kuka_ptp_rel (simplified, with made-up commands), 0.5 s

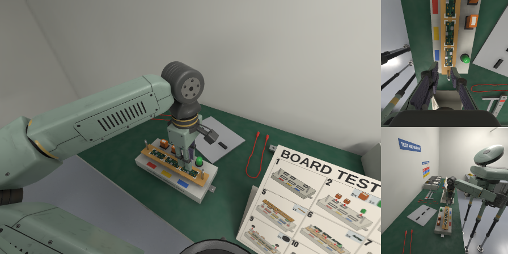R joints -102 106 63 131 58 97 63, 492 150 155, 0 -5 -100, 99 -14 1, 27. Torso joints 616. Base. Head 23 41. Camera 234 33 534, 69 29 -66, 39 -92 0

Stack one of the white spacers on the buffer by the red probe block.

PTP_REL {A1 -0.67, A2 0.59, A3 -2.89, A4 -0.22, A5 -2.75, A6 1.70, A7 -0.01}
GRIP(32.5)
